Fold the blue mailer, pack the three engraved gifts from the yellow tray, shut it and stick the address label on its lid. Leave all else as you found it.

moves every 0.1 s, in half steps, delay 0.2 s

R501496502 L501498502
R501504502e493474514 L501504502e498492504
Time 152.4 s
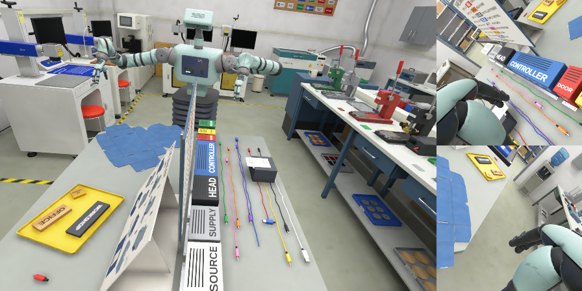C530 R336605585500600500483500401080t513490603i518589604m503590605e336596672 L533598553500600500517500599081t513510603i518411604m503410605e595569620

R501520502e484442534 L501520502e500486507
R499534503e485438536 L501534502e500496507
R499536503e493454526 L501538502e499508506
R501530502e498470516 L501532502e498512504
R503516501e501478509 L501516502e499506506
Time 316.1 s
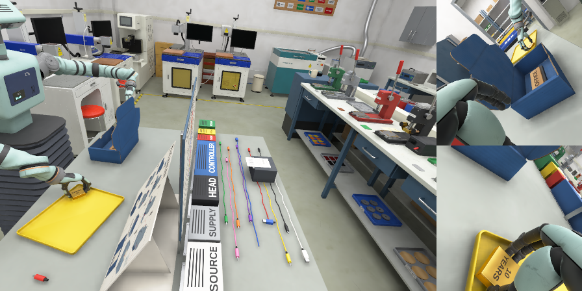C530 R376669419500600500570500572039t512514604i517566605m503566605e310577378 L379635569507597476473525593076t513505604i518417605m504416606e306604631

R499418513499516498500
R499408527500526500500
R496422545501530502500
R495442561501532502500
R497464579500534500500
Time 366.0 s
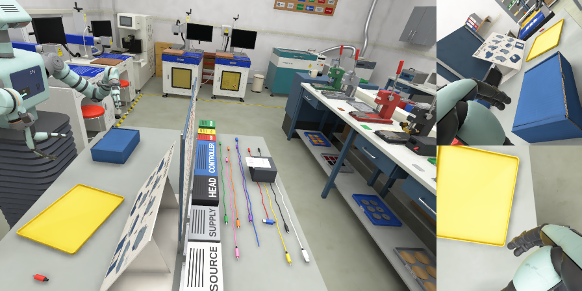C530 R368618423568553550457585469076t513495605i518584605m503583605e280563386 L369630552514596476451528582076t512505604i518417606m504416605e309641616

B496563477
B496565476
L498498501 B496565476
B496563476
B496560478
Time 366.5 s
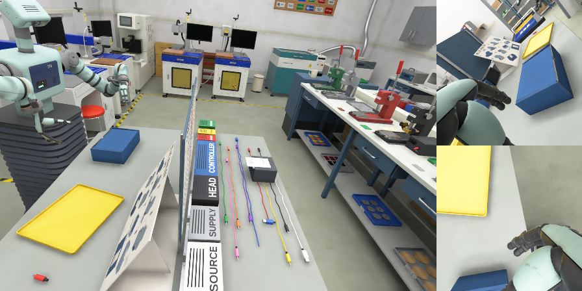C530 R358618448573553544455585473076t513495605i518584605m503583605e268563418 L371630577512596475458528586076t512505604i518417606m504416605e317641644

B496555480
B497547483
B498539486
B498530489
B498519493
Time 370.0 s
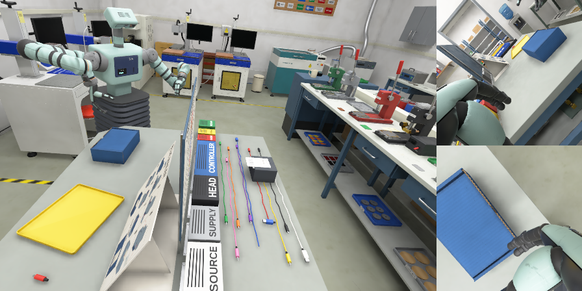C530 R372618523585553505447585497076t513495605i518584605m503583605e276564542 L443630631499596472503528596076t512505604i518417606m504416605e427641718

B545533499
B548535499
B550537499
B552539499
B555541499
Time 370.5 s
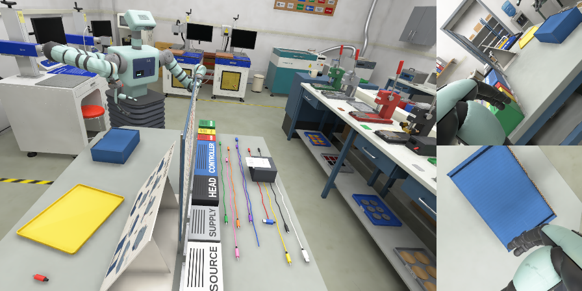C530 R402618524585553505447585498076t513495605i518584605m503583605e305564544 L473630632499596472504528596076t512505604i518417606m504416605e456641718

B556541499
B557542499
B558543499
B558543498
B557542498
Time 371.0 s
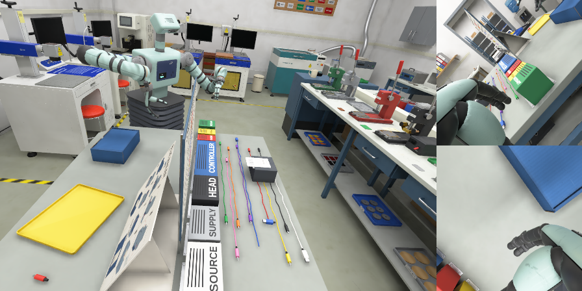C530 R440618526585553504447585498076t513495605i518584605m503583605e342564546 L512630633499596472504528596076t512505604i518417606m504416605e494641720

B557542499
B556541499
B555540499
B553539499
B551537499
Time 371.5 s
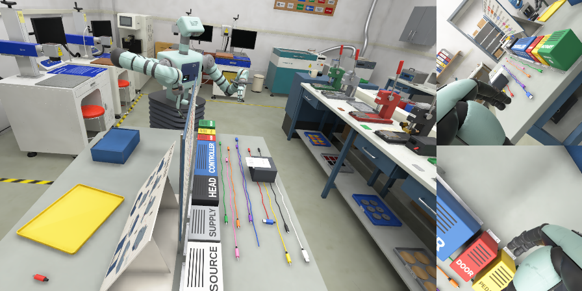C530 R482618527585553504447585498076t513495605i518584605m503583605e388563548 L555630634498596472505528596076t512505604i518417606m504416605e542641721

B548535499
B544533499
B541531499
B538528499
B535525499
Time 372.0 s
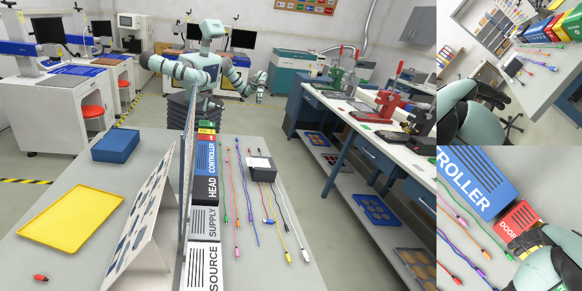C530 R514618528585553504447585498076t513495605i518584605m503583605e420563549 L587630634498596472505528596076t512505604i518417606m504416605e574641722

B530522499
B525519499
B521516500
B517512500
B512508500
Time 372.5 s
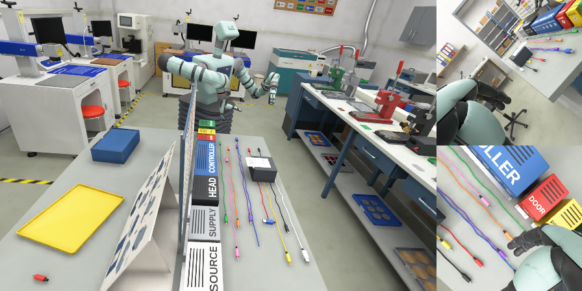C530 R533618528585553503447585498076t513495605i518584605m503583605e437563550 L606630634498596472505528596076t512505604i518417606m504416605e591641722

B507505500
hold
hold
R500514460t500501500i500499500m500499500
R507532419t500506500i500494500m500493500
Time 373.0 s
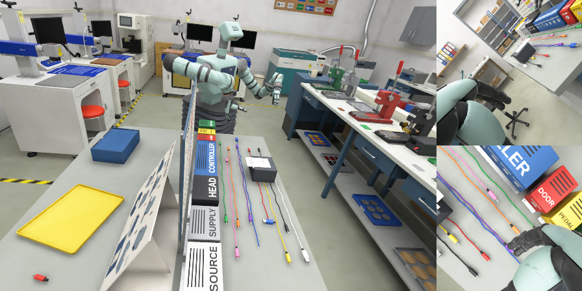C530 R538618528585553503447585498076t513495605i518584605m503583605e444563550 L611630635498596472505528596076t512505604i518417606m504416605e599641722

R512542406t500511500i500488500m500488500
R514542405t500511500i500489500m500488500
R512540406497502499500t500510500i500489500m500488500
R509538408t500510500i500489500m500489500
R509540415t500510500i500494500m500495500
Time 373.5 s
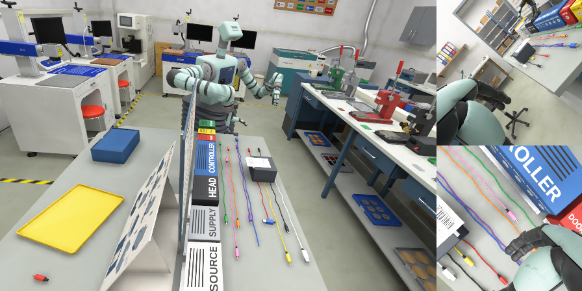C530 R540629503585553504447585499051t513507605i518571606m503570605e453583542 L611630634498596472505528596076t512505604i518417606m504416605e599641722

R507544423i500495500m500495500
R507548438t500503500i500497500
R505552449m500498500
R502554460t500507498i500494499m500496499
R501550468t500501500i500499500m501500500
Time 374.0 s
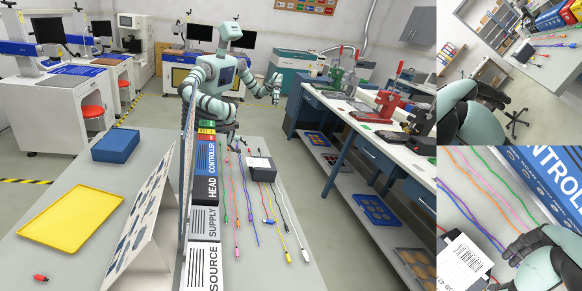C530 R542642483585553504447585499033t513516605i517562606m503562605e468594538 L611630634498596472505528596076t512505604i518417606m504416605e598641722

R501530483i500501500m500501500
Rm500501500
R499496503498502501500t500499500
hold
R499496503
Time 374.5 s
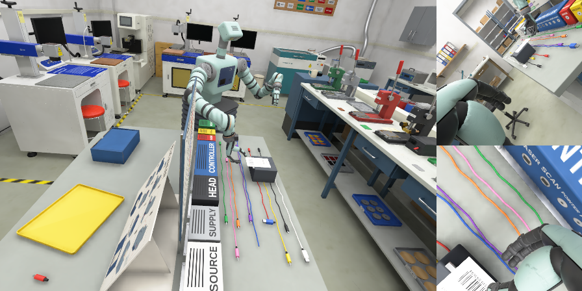C530 R542650478585553503447585499032t513517605i518562605m503562605e473598538 L611630634498596472505528596076t512505604i518417606m504416605e598641722

hold
hold
hold
R499494503
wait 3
R518506505
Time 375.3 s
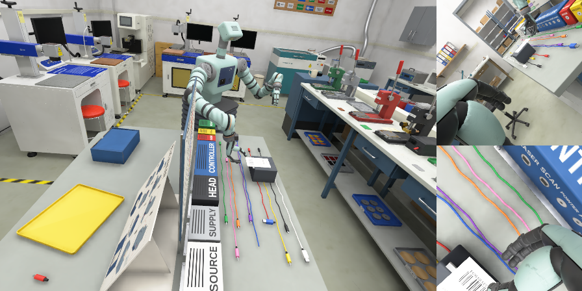C530 R542650478585553503447585499032t513517605i518562605m503561605e474598538 L611630634498596472505528596076t512505604i518417606m504416605e598641722

R535516506
R539512505
R535502506
R520496506
R505496504
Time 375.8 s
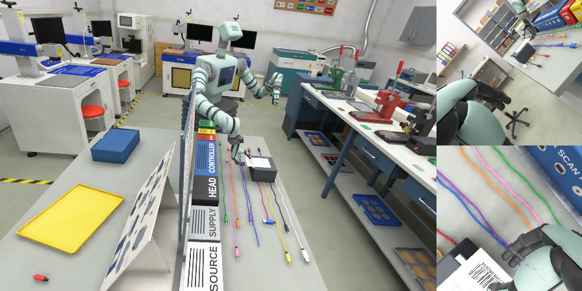C530 R550653479585553503447585499032t513517605i518562605m503561605e481600538 L611630634498596472505528596076t512505604i518417606m504416605e598641722

hold
hold
Rt500503500i500497500m500498500
Rt500506500i500495500m500496500
Ri500495500m500496500
